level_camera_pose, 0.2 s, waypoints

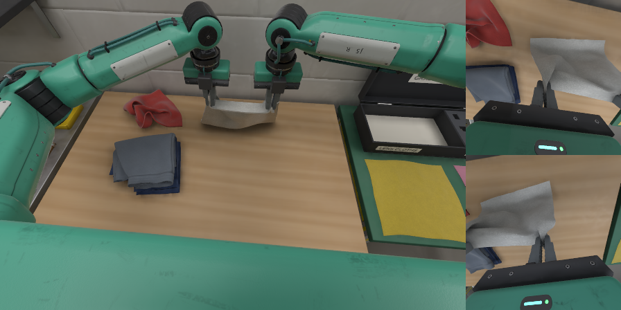R 108 445 457, -1 100 0, 100 1 -2, 7. L -65 448 475, 0 100 1, 100 0 -9, 4. Base. Head 5 57. Camera 1438, 0 84 54, 100 0 0
R527611364499600500600501498007 L484612369500600501600500491004 B500500500 E500500

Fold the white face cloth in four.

R529604363499600500600501496007 L486605367500600501600500491000
